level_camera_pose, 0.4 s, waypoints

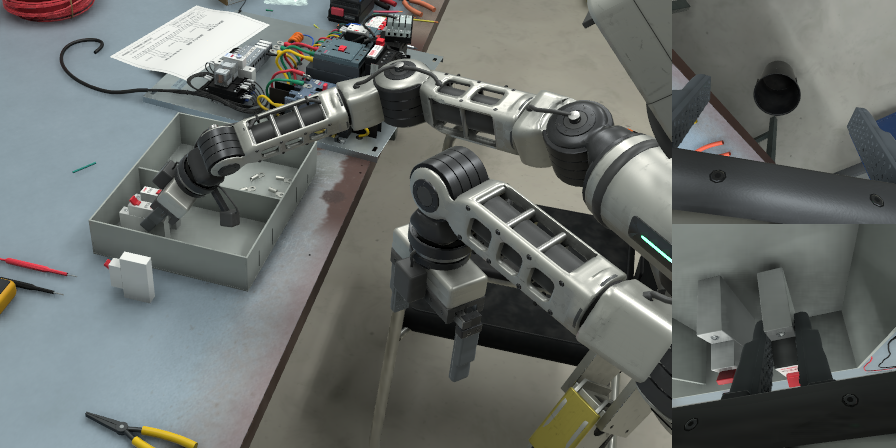R -261 1025 1276, -59 79 19, -30 0 -95, 18. L 132 789 792, 0 100 0, 48 0 -87, 110. Camera 1825, 2 63 78, 100 -4 0
R435756569441579519470500405018 L533697448500600500548500413110

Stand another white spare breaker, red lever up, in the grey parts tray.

R435757569442579519469500405000
